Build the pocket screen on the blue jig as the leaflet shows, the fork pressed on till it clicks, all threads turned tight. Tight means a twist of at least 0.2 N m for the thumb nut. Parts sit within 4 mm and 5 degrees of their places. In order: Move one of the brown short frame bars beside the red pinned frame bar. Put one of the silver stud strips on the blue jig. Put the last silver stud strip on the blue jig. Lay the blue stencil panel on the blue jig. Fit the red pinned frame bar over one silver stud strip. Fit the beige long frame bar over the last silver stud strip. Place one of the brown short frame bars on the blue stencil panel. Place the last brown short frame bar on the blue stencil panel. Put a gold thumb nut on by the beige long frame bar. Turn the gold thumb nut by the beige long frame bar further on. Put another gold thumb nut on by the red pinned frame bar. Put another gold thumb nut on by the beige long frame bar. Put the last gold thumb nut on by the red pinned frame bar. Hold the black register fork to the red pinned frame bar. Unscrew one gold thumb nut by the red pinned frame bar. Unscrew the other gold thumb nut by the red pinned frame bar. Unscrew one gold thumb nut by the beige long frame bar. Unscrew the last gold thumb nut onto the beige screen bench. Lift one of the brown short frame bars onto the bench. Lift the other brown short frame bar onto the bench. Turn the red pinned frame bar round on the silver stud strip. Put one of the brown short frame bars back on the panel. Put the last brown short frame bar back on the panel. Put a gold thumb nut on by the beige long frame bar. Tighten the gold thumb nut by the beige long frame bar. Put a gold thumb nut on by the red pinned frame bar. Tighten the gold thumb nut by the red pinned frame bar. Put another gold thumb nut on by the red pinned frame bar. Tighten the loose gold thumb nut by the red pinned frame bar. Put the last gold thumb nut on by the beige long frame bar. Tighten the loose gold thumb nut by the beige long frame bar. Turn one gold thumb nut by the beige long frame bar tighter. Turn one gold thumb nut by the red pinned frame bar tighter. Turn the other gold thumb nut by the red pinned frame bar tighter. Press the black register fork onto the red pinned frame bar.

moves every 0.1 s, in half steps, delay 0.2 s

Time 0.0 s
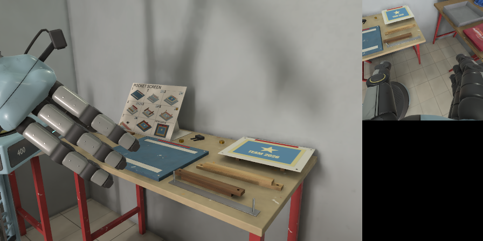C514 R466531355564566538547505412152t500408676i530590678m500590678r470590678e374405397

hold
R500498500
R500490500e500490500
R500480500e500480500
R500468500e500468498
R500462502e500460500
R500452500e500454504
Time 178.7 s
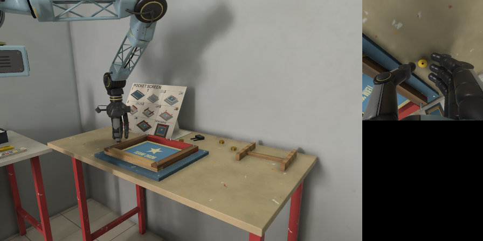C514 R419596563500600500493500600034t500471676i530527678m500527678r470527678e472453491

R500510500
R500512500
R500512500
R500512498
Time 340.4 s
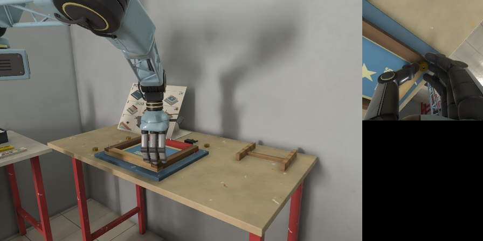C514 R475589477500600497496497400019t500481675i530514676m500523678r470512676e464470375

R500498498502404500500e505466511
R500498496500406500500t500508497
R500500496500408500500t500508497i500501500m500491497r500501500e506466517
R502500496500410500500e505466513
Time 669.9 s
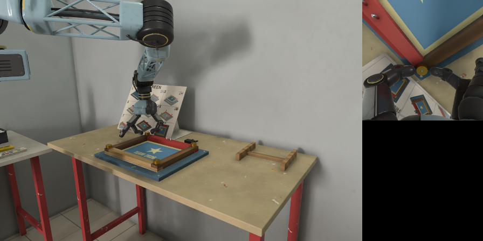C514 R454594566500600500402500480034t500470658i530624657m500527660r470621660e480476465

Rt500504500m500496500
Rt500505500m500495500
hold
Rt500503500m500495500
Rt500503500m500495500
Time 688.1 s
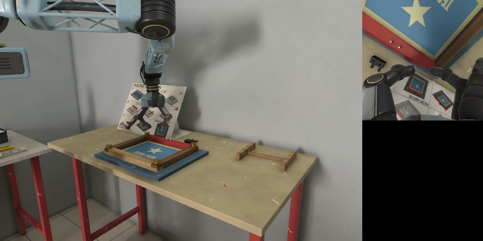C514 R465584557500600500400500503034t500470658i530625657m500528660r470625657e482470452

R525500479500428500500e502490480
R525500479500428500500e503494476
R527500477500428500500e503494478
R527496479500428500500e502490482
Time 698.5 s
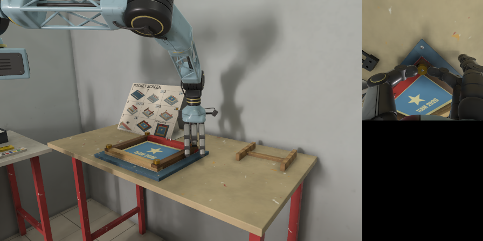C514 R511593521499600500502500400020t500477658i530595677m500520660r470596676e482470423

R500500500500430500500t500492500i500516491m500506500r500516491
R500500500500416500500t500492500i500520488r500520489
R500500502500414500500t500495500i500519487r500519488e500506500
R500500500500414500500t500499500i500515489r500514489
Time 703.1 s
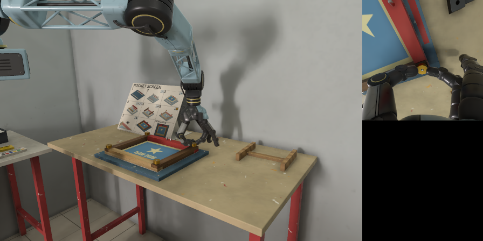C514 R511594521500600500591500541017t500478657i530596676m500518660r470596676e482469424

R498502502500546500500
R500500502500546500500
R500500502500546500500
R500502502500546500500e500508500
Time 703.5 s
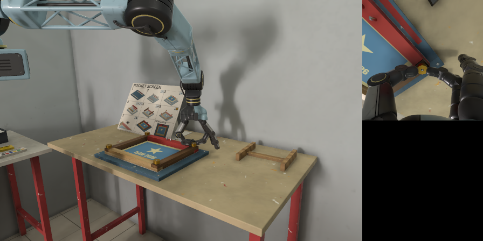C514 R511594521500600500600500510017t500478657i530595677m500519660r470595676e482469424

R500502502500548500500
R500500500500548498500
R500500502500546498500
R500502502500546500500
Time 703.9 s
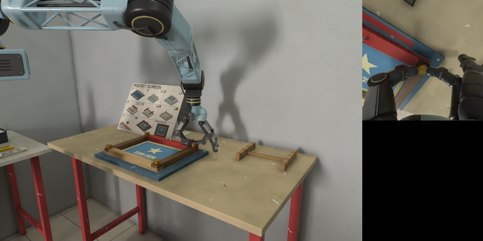C514 R511594521499600500596501473017t500478657i530595677m500518660r470595676e482469424

R500502502500546500500
R500500502500546500500e500506500
R500500502500546498500
R500502500500548500500
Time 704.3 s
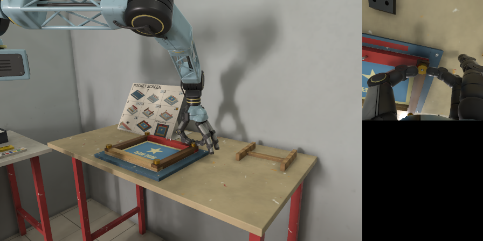C514 R511594521499600500585500448017t500478657i530595677m500518660r470595676e482469424

R500502500498548500500
R500502502498548500500
R500502500500546498500
R502502500500546498500e500504500
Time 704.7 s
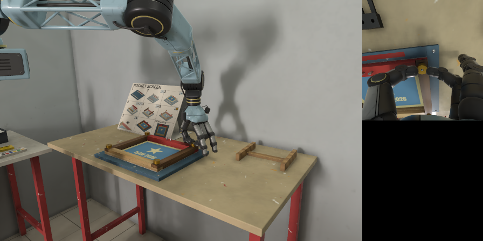C514 R511594521499600500564500423017t500478657i530595677m500518660r470595676e482469424

R502502500500546500500
R502502500500538500500
R502502500500526500500
R500500500500488500500
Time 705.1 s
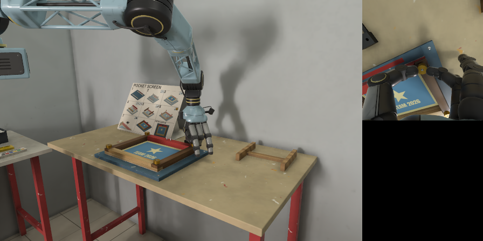C514 R511594521500600500537500407017t500478657i530595677m500518660r470595676e482469423

hold
hold
hold
hold
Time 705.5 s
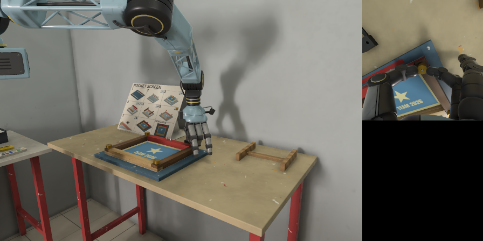C514 R511593521500600500536501407017t500478657i530595677m500518660r470595676e482469423

R502502500498504500500
R502502500498510500500
R502502500498512500500
R502502500500512498500
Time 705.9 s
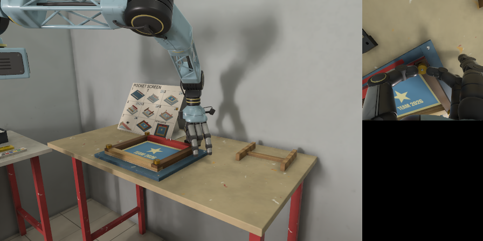C514 R511594521499600500533500406017t500478657i530595677m500518660r470595676e482469424

hold
R502502500500504500500
hold
hold
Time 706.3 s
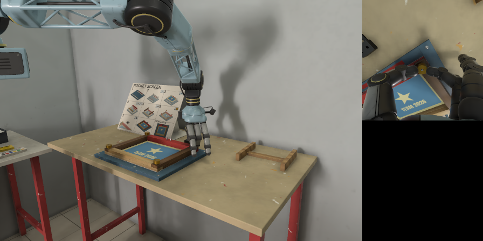C514 R511593521500600500528500404017t500478657i530595677m500518660r470595676e482469424

R500500500500500500500
hold
hold
hold
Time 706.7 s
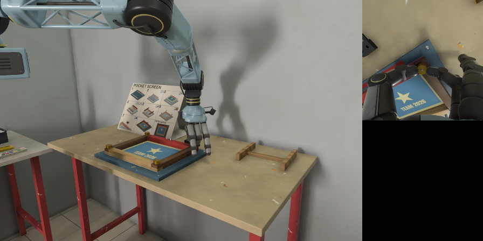C514 R511593521500600500529500404017t500478657i530595677m500518660r470595676e482469424

Rt500514493m500475484
Rt500506497m500488494
Rt500499500m500499500
Rm500501500
Rt500499500
Rt500499500m500501500
Rt500497500m500502500
Rt500493501i500507497m500507500r500507497
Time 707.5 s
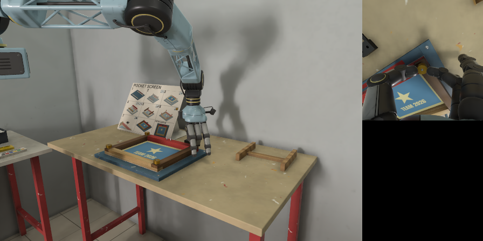C514 R511593521500600500528500404019t500477657i530595677m500520660r470595676e482469424

Rt500491500i500517491m500509499r500518490
Rt500495501i500523486m500506500r500520488
Rt500498500i500519487r500518488
Ri500512491r500514490
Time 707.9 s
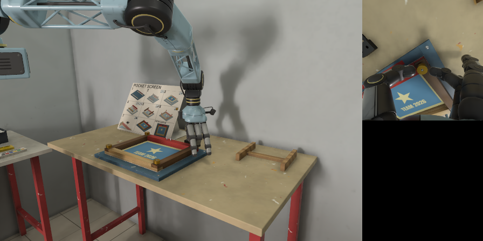C514 R511594521500600500528500404032t500471657i530605672m500526660r470606671e482469424

Rt500501500i500508493m500499500r500510493
Ri500506495
Rr500502498
hold
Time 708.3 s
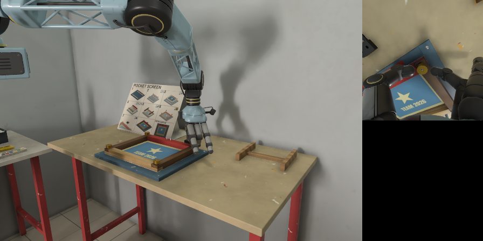C514 R511594521500600500528500404034t500470657i530621660m500527660r470623658e482469424

Rr500502498
Rr500503497
Rt500499502i500499501m500501502
Rt500488511i500493506m500512510r500496503
Rt500470520i500481514m500534519r500489509
Rt500448518i500477516m500552517r500480514
Rt500447512i500473515m500546508r500476513
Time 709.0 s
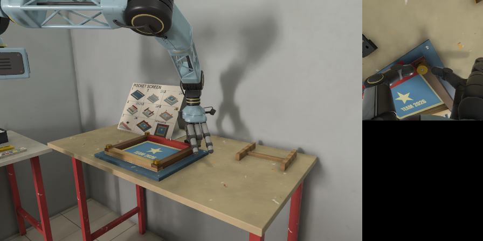C514 R511593521500600500528500404044t500466663i530621660m500533667r470618663e482469424

Rr500481509
Rt500475496m500515497
Rt500488496
Rt500493498m500505499
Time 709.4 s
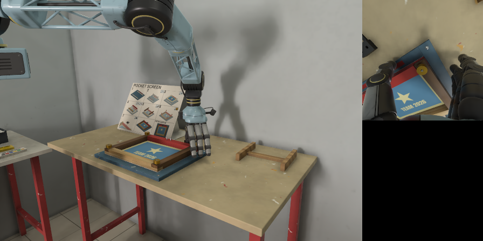C514 R511594522499600500528500404148t500414678i530592677m500585679r470591678e482469424

R502496500t500500499i500496501m500497500r500497500
R502486502500502500500t500506499i500493500m500492500r500493500
R500472504500504498500t500510500i500490500m500489500r500491500
R499466510500508498500t500511500i500490500m500489500r500490500
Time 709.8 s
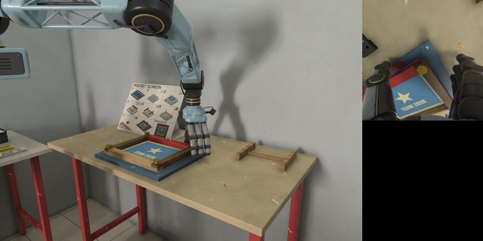C514 R511593521500600500528500404152t500409676i530589678m500588678r470589678e482469424

R499462522502512496500t500510500i500490500m500490500r500490500
R498460536505518495500t500508500i500490500m500490500r500489500
R495462544505524491500t500506500i500489500m500489500r500489500
R492474551507532489500t500505500i500489500m500489500r500489500
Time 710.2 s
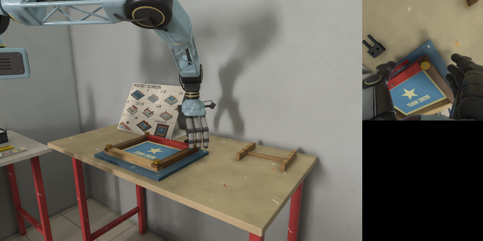C514 R511586524502600501521501402129t500422676i530576678m500574678r470576679e482464424

R493488558511538489500t500506500i500489500m500489500r500489500e503498527
R493498558511540491500t500507499i500489500m500489500r500489500e503512527
R493500558511540493500t500508499i500489500m500489500r500489500
R493498560508542497500t500509499i500488500m500489500r500489500
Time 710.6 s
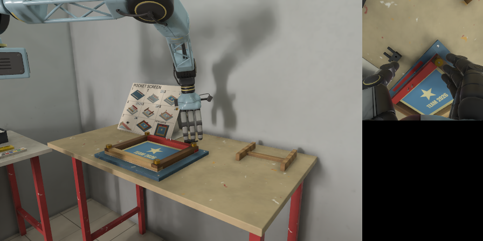C514 R510582535509599506498506400109t500428677i530563678m500561678r470563678e482461429

R495498560506542503500t500509500i500488500m500489500r500489500
R497502558501540508500t500510500i500488500m500488500r500488500
R497508556499538512500t500510500i500489500m500488500r500488500
R496510554497536512500t500511500i500489500m500488500r500488500
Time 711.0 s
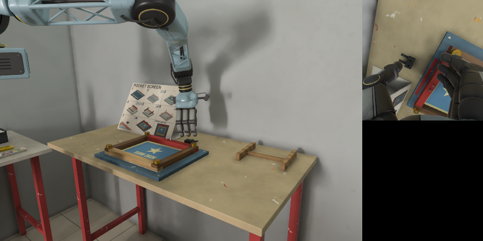C514 R508581547511599507469510405087t500438676i530549678m500548678r470550678e483463437

R496516550495534511500t500510500i500488500m500488500r500488500
R497524540495528509500t500510500i500489500m500494500r500494500
R497534528495522507500t500511500i500495500m500495500r500494500
R498536518497516506500t500512500i500496500r500496500
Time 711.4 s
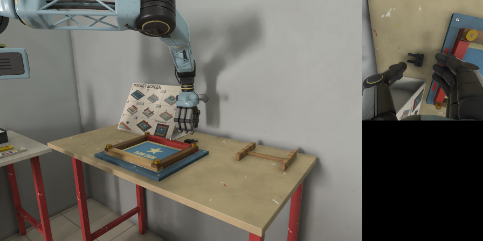C514 R508584557504600502446504416062t500449676i530536678m500534678r470536678e483468450

R501532512498512504500t500512500
R501530506t500501500m500498500
R500522504t500509498i500494499m500494499r500494499
R498512500t500502500i500500499m500499500r500499500
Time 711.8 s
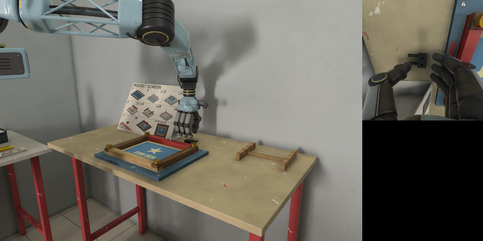C514 R508592561500600499436499423046t500462676i530531678m500531678r470531678e481475459

Rt500505500i500501500m500501500
Rt500504500i500500499m500500499r500499500
Rt500512497i500494499m500495498r500494498
R500500500t500502500i500501500m500501500r500501500
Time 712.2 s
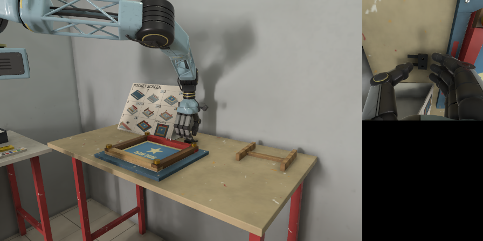C514 R507593561500600500437500423041t500465676i530530678m500529678r470529678e481476460

R500512500
R500524502i500504501e497520506
R498532502500502500500e496528502
R500530500e497524506
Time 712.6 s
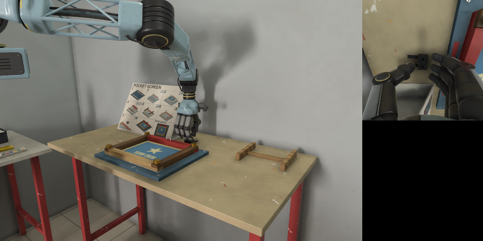C514 R507595561500600500437500423037t500469675i530529678m500529678r470529678e481476460

R498522500
hold
R500500500
hold
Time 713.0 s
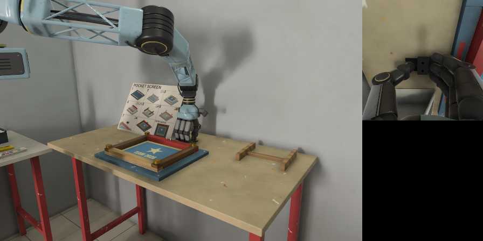C514 R507600562500600500436500423039t500468676i530530678m500530678r470530678e480481461

hold
Rt500502500i500498500m500498500r500497500
Rt500506500i500494500m500494500r500494500
Rt500509500i500491500m500491500
Rt500504500i500495500m500495500r500495500
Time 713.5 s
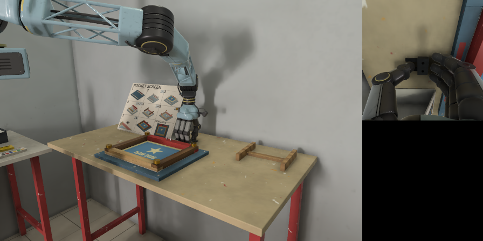C514 R507600561500600500436500423038t500469676i530530678m500529678r470529678e480481461

Rt500504500i500495500m500495500r500495500
Rt500501500i500499500m500499500r500499500
Rt500506498i500498499m500497499r500498499
Rt500511496i500496498m500494498r500496498
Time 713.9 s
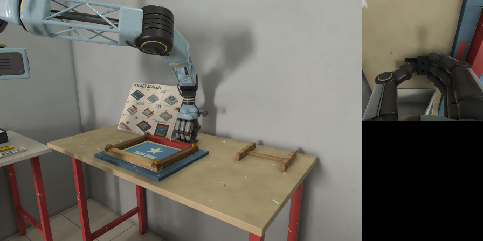C514 R507600561500600500436500423026t500474676i530523678m500524678r470523678e480481461

Rt500513495i500495498m500493497r500495498
Rt500512496i500494498m500492497r500495498
Rr500495499
Rm500491498
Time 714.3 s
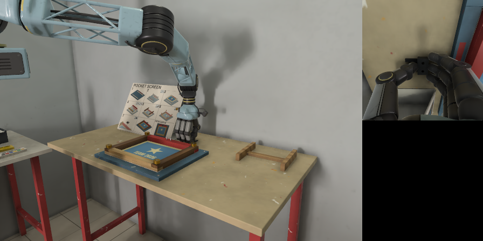C514 R507600561500600500436500423023t500477675i530521677m500523678r470521677e480481461

hold
R500498500
R500486500
R500468500
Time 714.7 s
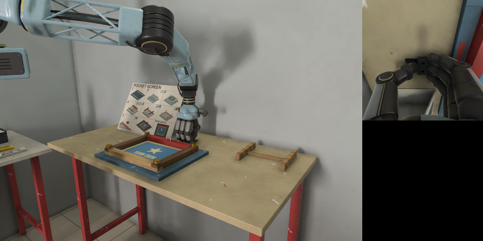C514 R507600561500600500436500423023t500477675i530521677m500523678r470521677e480481461

R496442498
R491422495
R472416481
R448424464
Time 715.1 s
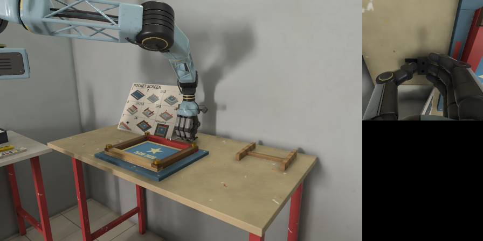C514 R507594561500600500436500423023t500477675i530521677m500523678r470521677e481477459

R425448449500498502500e507454436
R414474442500496502500e503466436
R416502442e502484448
R425518449498498502500e501494460
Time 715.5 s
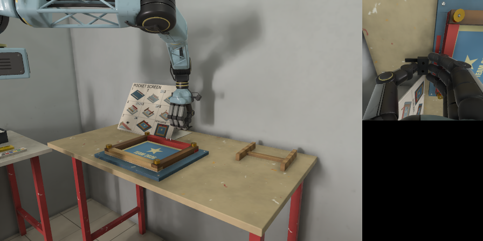C514 R498579555501600500436500423023t500477675i530521677m500523678r470521677e483465449

R452526466e501506478
R476534483e503516494
R495526495e502520502
Re500510504
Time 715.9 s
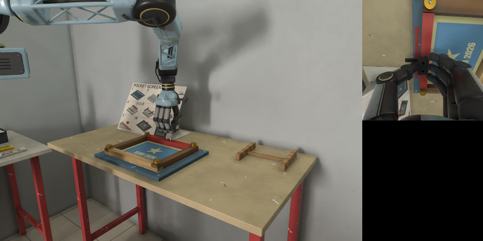C514 R483581545501600500438500422023t500477675i530521677m500523678r470521677e483463441

hold
hold
hold
R498502500502502500500
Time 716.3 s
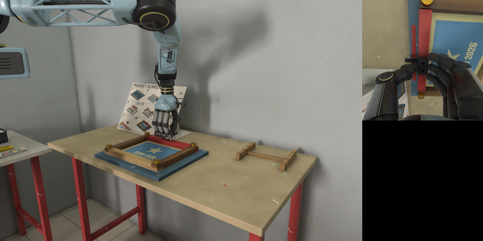C514 R482585544500600499438499422023t500477675i530521677m500523678r470521677e483465441

R498504498506508503500
R500506498508510503500
R500508498
R498510500502502500500
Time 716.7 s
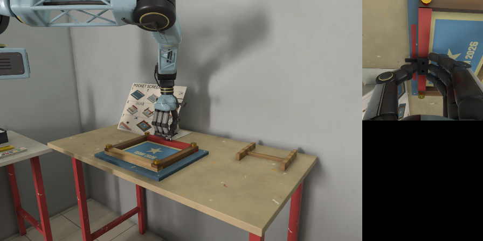C514 R482585545499600501436500423023t500477675i530521677m500523678r470521677e483465440

R498510502
R500510500
R502508500
R500510500t500510497i500495499m500490497
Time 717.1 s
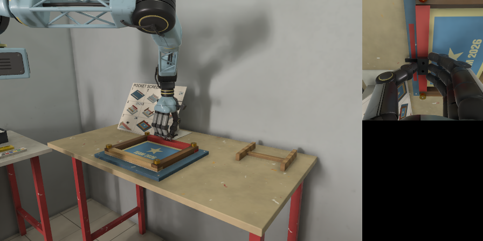C514 R482587544499600503434501425023t500477675i530521677m500523678r470521677e483467438

R500510500
R500510500
R500510500
R500510500
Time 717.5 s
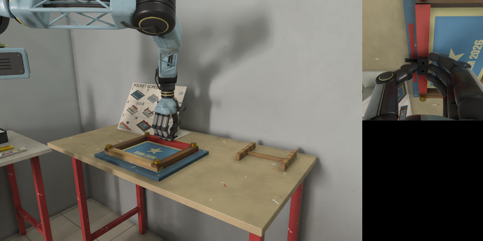C514 R482589544499600503434501425023t500477675i530521677m500523678r470520677e483468438

hold
hold
hold
R500508500
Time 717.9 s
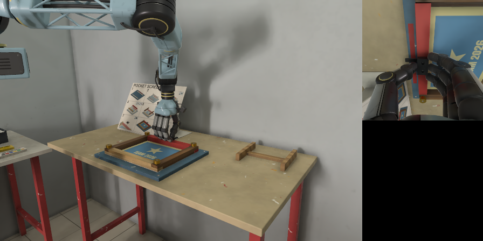C514 R482590544499600503434501425023t500477675i530520677m500523678r470520677e483469439

R500510500
R498514500
R498518500
R500518500
R500518500
Rt500511496m500493498
hold
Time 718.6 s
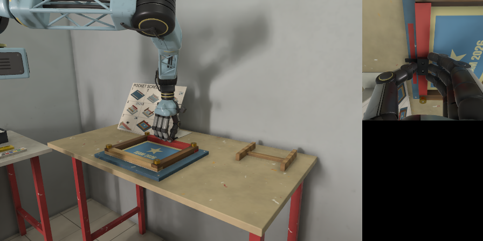C514 R482591544499600503434501425023t500477675i530520677m500523678r470520677e483469439

hold
R498510500
R498504500
R498500500
R498496500
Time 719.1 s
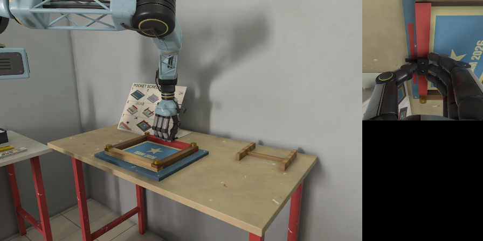C514 R482591544498600503434501425023t500477675i530521677m500523678r470520677e483469439

R498494500
R500494500
R500494500
hold
hold
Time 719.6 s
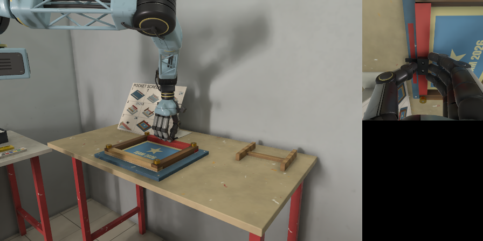C514 R482590544499600503434501425023t500477675i530521677m500523678r470520677e483468439

Rt500506498i500497499m500496499r500498499
R500498500t500499500i500499500m500499500r500499500
Ri500501500m500501500r500501500
Rt500499500r500501500
Ri500501500m500501500r500501500
Rt500499500i500501500m500501500r500502500
Rt500495500i500506500m500505500r500506500
Rt500493500i500508500r500509500
R498498500t500498500i500502500m500500499r500503500
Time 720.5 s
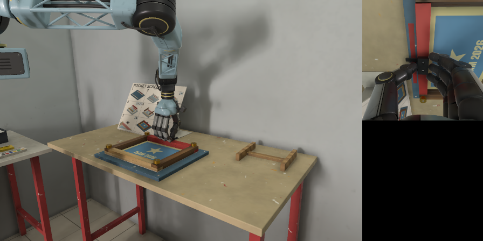C514 R482590545499600503434501425027t500475675i530523678m500525678r470522678e483468439

R498484500t500496500i500502500m500501499r500503500e502496496
R498466498t500494501i500504500m500504500r500504500e501482490
R495440491502500496500t500491500i500509500m500509500r500508500
R488422484505500493500t500489500i500511500m500511500r500511500e498444468
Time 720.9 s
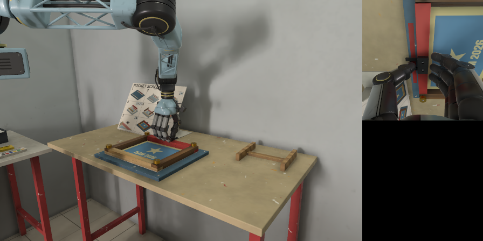C514 R482588544499600503434501425035t500470675i530528678m500528678r470528678e483467438

R472416464510500481500t500491500i500509500m500509500r500509500e493430439
R458424445517502472500e487426420
R445440433522502466500e482438409
R442454431522500466500e479440423
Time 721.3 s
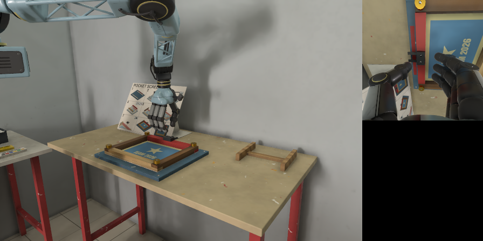C514 R480575541505600507434508425055t500460676i530538678m500538678r470538678e482457431

R442468431520500468500e479446437
R441472433520500470500e481470437
R447472437517500476500e483502436
R459480451510500483500e490512448
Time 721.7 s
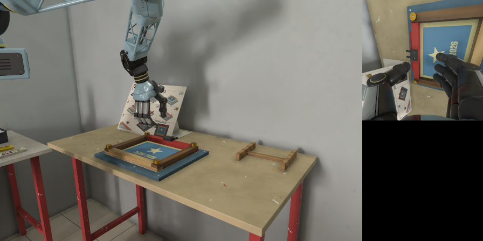C514 R469565528528594521439535429060t500458676i530540678m500540678r470540678e478445415

R477488471505500491500e493508471
hold
R498500498
hold
